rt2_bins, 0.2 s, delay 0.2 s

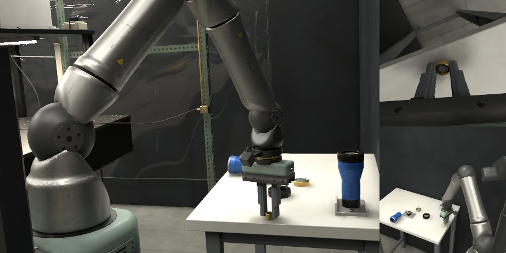R 440 -227 20, 0 0 -100, 6 100 0, 19. Base. Camera -572 -633 410, 85 51 -16, 50 -86 -7

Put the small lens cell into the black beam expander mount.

0 135 131 142 128 128 128 255 128 128 128
